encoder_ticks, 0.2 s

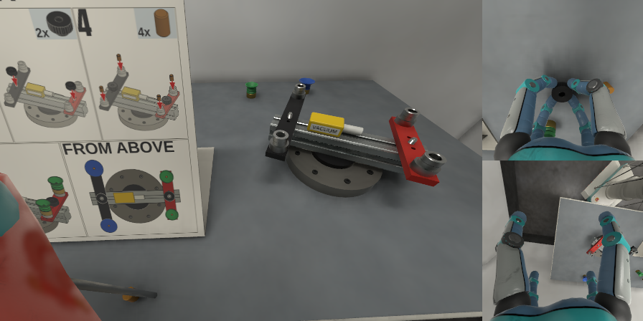R joints 95 66 -67 85 -75 105 132, 491 -309 360, 0 0 -100, 0 100 0, 126, tips 0 -73 123, 72 0 123, 0 72 123, -72 0 123. L joints 70 93 -111 100 -84 43 102, 342 544 17, 1 0 -100, 8 100 0, 27, tips 0 19 124, 21 0 123, 0 -21 124, -20 0 123. Torso joints 512. Base. Head 34 46. Camera 143 45 257, 58 39 -72, 56 -83 0
3127,2798,1282,3015,1194,3244,3552,126,0,-73,123,72,0,123,0,72,123,-72,0,123,2849,3100,779,3187,1093,2543,3212,27,0,19,124,21,0,123,0,-21,124,-20,0,123,512,0,0,2048,2435,2567

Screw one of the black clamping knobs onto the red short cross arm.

3127,2798,1282,3015,1194,3244,3552,126,0,-73,123,72,0,123,0,72,123,-72,0,123,2849,3101,779,3187,1092,2542,3212,11,0,7,118,5,0,116,0,-5,116,-7,0,117,512,0,0,2048,2434,2567
